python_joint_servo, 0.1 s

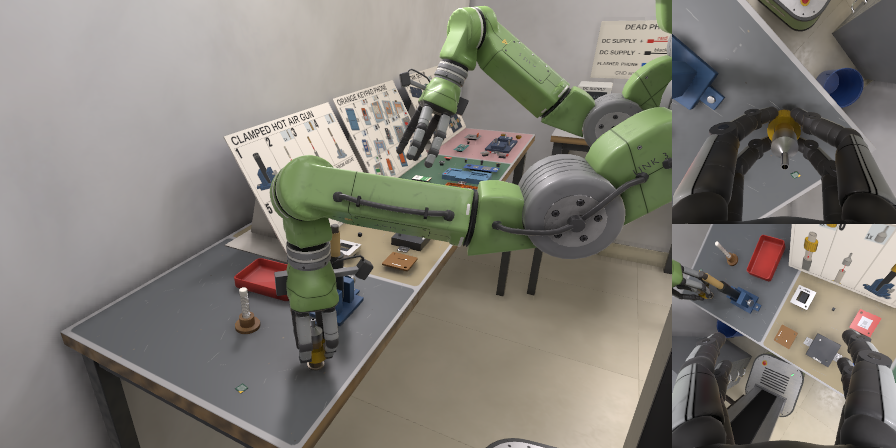R joints 5 -38 64 101 149 138 -155, 431 -137 231, 32 32 -89, 35 -92 -21, 126, tips 18 -74 147, 18 74 147, -18 74 147, -18 -74 147. L joints 7 -8 47 58 140 119 76, 495 246 35, 0 0 -100, -55 84 0, 12, tips 19 14 145, 18 -14 146, -18 -14 145, -18 14 146. Torso joints 779. Base. Camera 262 742 492, 33 -85 -42, -94 -35 -3
right.servo_j([0.079, -0.656, 1.119, 1.764, 2.603, 2.406, -2.700])
right.gripper.move(0.126)
right.move_thumb(0.018, -0.074, 0.147)
right.move_index(0.018, 0.074, 0.147)
right.move_middle(-0.018, 0.074, 0.147)
right.move_ring(-0.018, -0.074, 0.147)
left.servo_j([0.117, -0.140, 0.812, 1.008, 2.440, 2.073, 1.330])
left.gripper.move(0.012)
left.move_thumb(0.019, 0.014, 0.145)
left.move_index(0.018, -0.014, 0.146)
left.move_middle(-0.018, -0.014, 0.145)
left.move_ring(-0.018, 0.014, 0.146)
torso.move(0.779)
base.move(0.000, 0.000, 0.000)

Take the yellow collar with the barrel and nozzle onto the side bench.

right.servo_j([0.079, -0.655, 1.119, 1.763, 2.603, 2.406, -2.700])
left.servo_j([0.117, -0.127, 0.769, 1.004, 2.471, 2.016, 1.363])
left.gripper.move(0.000)
left.move_thumb(0.018, 0.008, 0.143)
left.move_index(0.019, -0.002, 0.142)
left.move_middle(-0.017, -0.005, 0.142)
left.move_ring(-0.017, 0.001, 0.142)
